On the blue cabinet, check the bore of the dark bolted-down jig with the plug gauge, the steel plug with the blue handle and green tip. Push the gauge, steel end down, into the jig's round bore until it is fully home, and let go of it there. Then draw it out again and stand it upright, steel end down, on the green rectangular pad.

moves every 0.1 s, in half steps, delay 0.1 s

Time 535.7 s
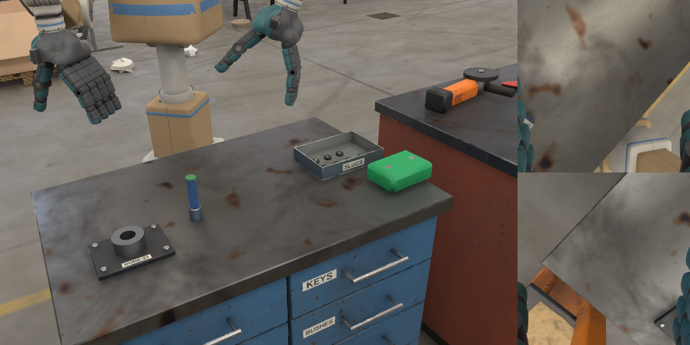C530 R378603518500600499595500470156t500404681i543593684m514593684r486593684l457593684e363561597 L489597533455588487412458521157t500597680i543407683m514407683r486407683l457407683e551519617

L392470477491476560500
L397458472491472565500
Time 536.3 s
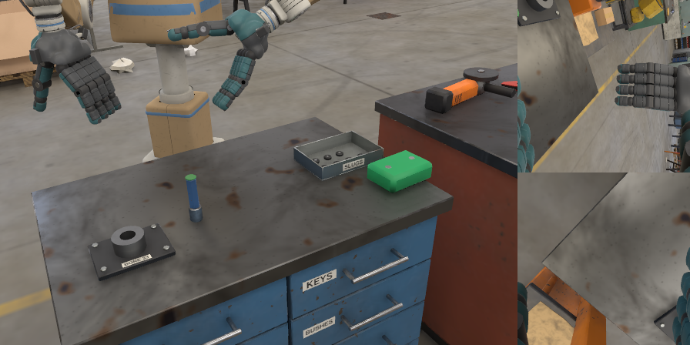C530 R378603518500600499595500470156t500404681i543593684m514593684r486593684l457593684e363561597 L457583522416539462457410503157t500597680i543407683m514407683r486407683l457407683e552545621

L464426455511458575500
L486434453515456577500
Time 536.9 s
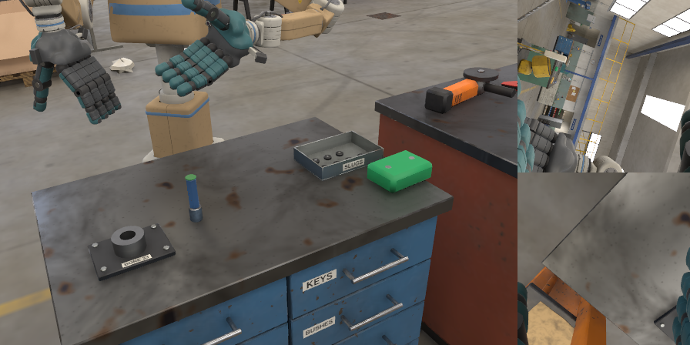C530 R378603518500600499595500470156t500404681i543593684m514593684r486593684l457593684e363561597 L454566504439485423548415479157t500597680i543407683m514407683r486407683l457407683e538582627

L528530473545462574500
L520554484549464573500
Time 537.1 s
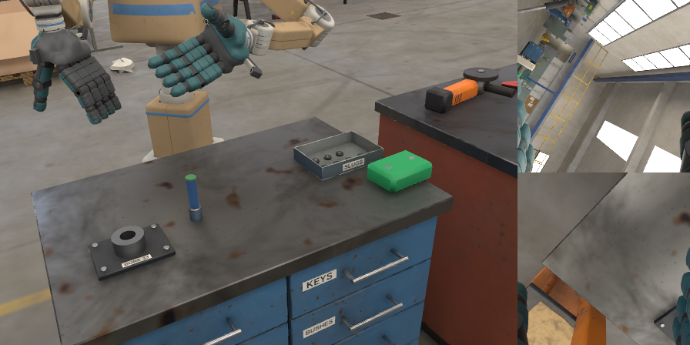C530 R378603518500600499595500470156t500404681i543593684m514593684r486593684l457593684e363561597 L457568501450483415566429476157t500597680i543407683m514407683r486407683l457407683e534587628

L506572494553470568500
L492582499556474565500
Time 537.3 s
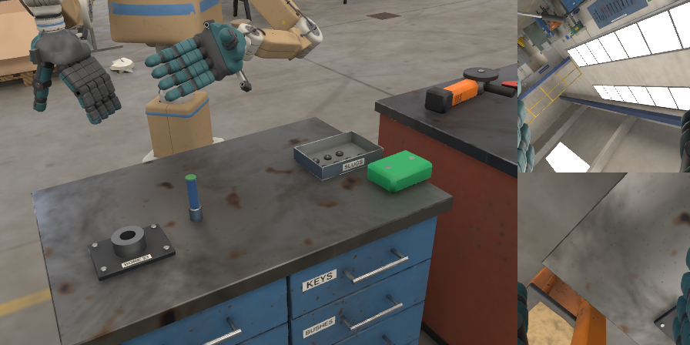C530 R378603518500600499595500470156t500404681i543593684m514593684r486593684l457593684e363561597 L459575499465489407585455474157t500597680i543407683m514407683r486407683l457407683e525597631

L484572492553478551500
L489554477547480535500
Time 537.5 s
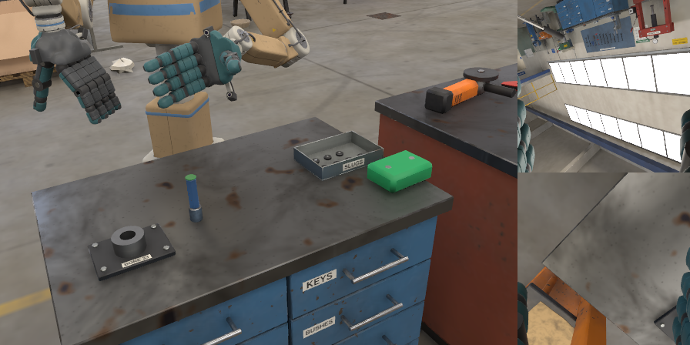C530 R378603518500600499595500470156t500404681i543593684m514593684r486593684l457593684e363561597 L457586498477505403596486476157t500597680i543407683m514407683r486407683l457407683e511607633

L494536466543480523500
L496526469541480518500
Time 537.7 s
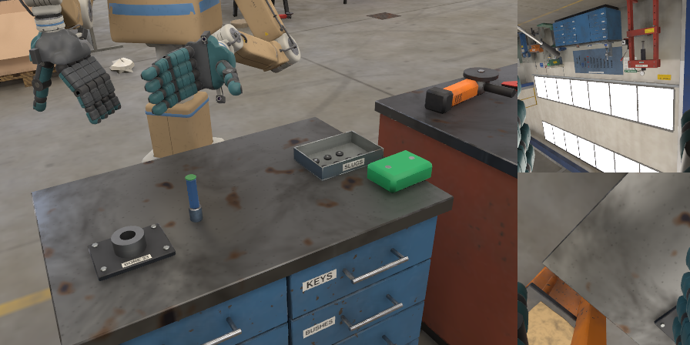C530 R378603518500600499595500470156t500404681i543593684m514593684r486593684l457593684e363561597 L457590496481515403598496480157t500597680i543407683m514407683r486407683l457407683e509608630

L490522478538482513500
L485518487537486510500
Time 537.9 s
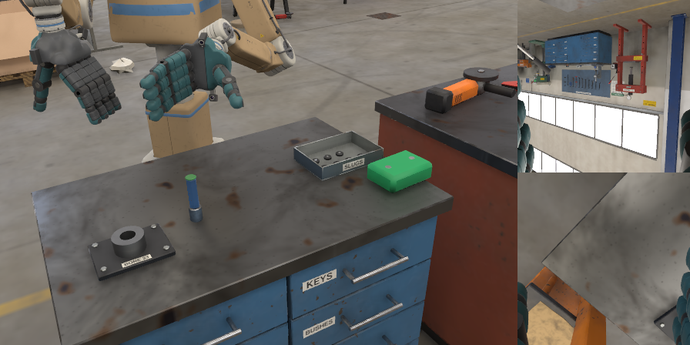C530 R378603518500600499595500470156t500404681i543593684m514593684r486593684l457593684e363561597 L456593492487528405599504488157t500597680i543407683m514407683r486407683l457407683e504608623

L480514496537486510500
L480512504535486509500
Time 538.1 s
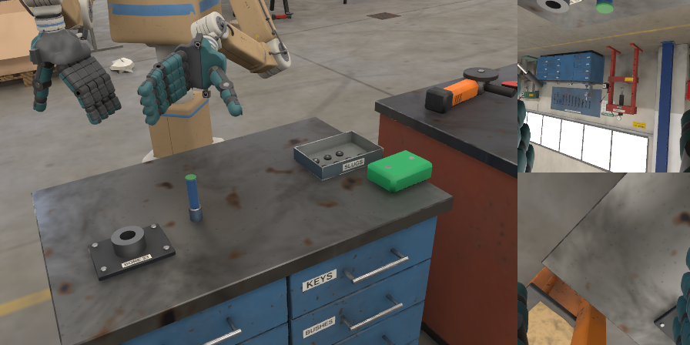C530 R378603518500600499595500470156t500404681i543593684m514593684r486593684l457593684e363561597 L455596491490540409599509494157t500597680i543407683m514407683r486407683l457407683e500608616

L482510509532488504500
L485508514532492500500
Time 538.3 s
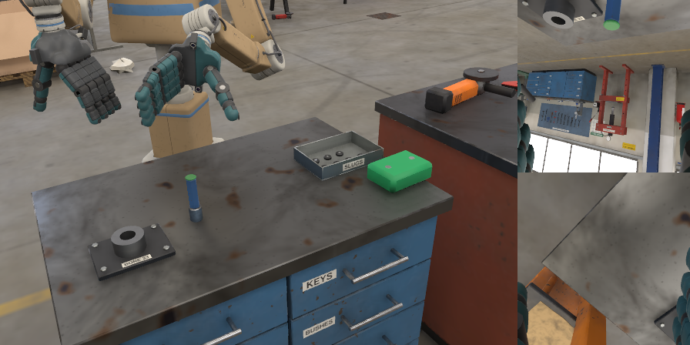C530 R378603518500600499595500470156t500404681i543593684m514593684r486593684l457593684e363561597 L453598491493551414599513500157t500597680i543407683m514407683r486407683l457407683e496607610

L488506517530494497500
L489506520527494494500
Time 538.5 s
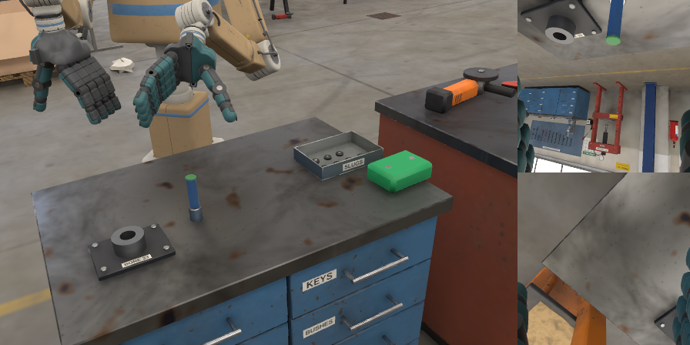C530 R378603518500600499595500470156t500404681i543593684m514593684r486593684l457593684e363561597 L451599493497563422599512505157t500597680i543407683m514407683r486407683l457407683e491605603

L491504522525494494500
L490500524523496493500
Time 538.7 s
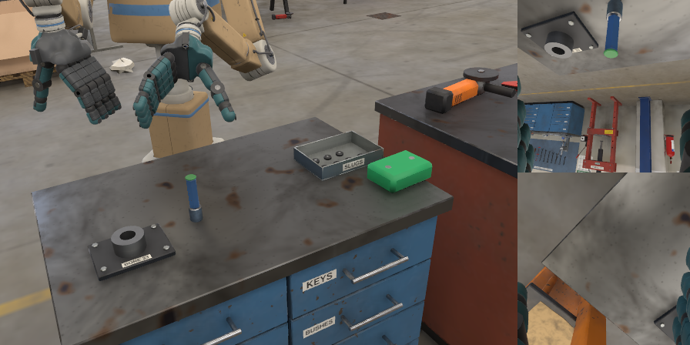C530 R378603518500600499595500470156t500404681i543593684m514593684r486593684l457593684e363561597 L451600495499568427599509507157t500597680i543407683m514407683r486407683l457407683e489604601

L492498525521498494500
L492496525519498494500
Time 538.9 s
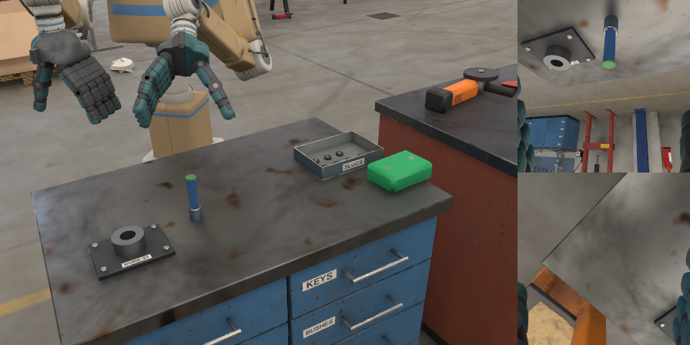C530 R378603518500600499595500470156t500404681i543593684m514593684r486593684l457593684e363561597 L450601498502575434599506509157t500597680i543407683m514407683r486407683l457407683e485602596

L492494523516498495500
L494494519514498496500
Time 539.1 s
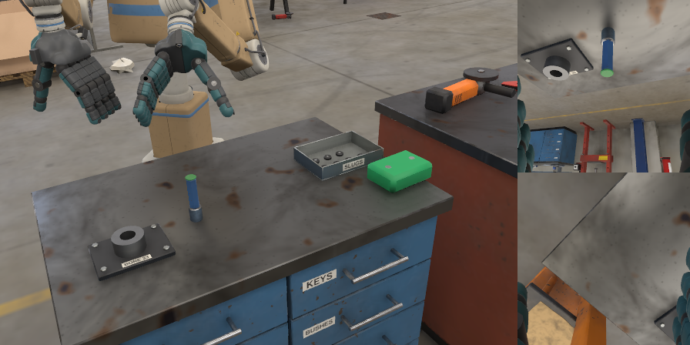C530 R378603518500600499595500470156t500404681i543593684m514593684r486593684l457593684e363561597 L449601499504578437599503510157t500597680i543407683m514407683r486407683l457407683e483602595

L494494517511498497500
L495496515509498497500
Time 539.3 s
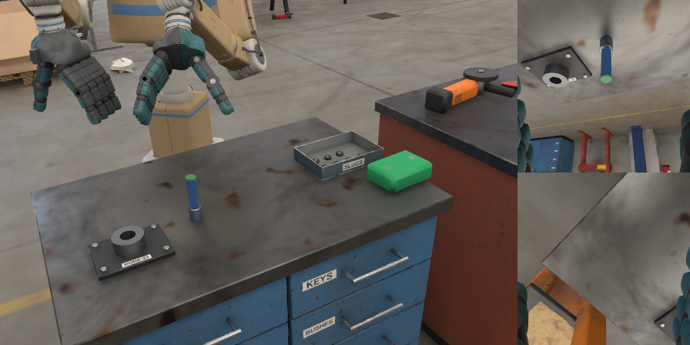C530 R378603518500600499595500470156t500404681i543593684m514593684r486593684l457593684e363561597 L449601501505581441599502511157t500597680i543407683m514407683r486407683l457407683e482601593

L496496511
L496494507503500499500
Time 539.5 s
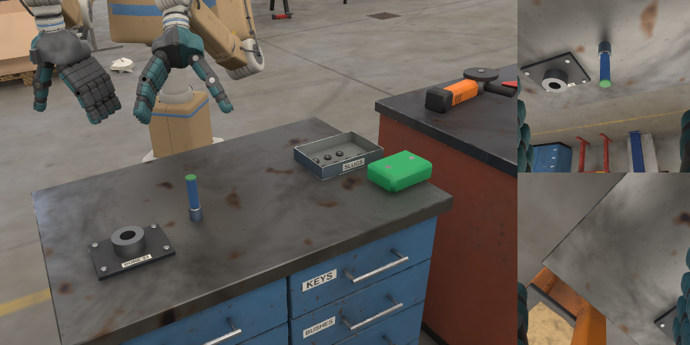C530 R378603518500600499595500470156t500404681i543593684m514593684r486593684l457593684e363561597 L448601503506582444599500511157t500597680i543407683m514407683r486407683l457407683e480600592

hold
hold
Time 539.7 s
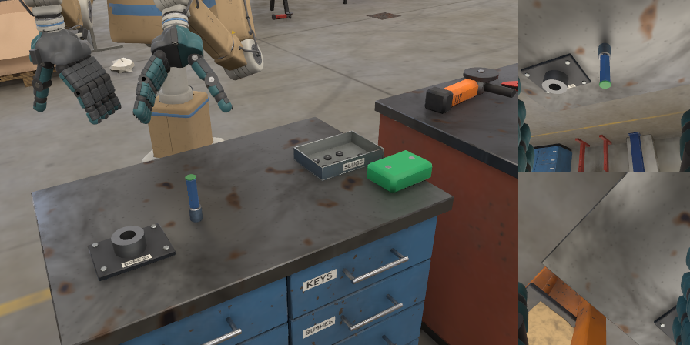C530 R378603518500600499595500470156t500404681i543593684m514593684r486593684l457593684e363561597 L448600503506583444599500511157t500597680i543407683m514407683r486407683l457407683e480600592

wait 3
L498494506
L498492506
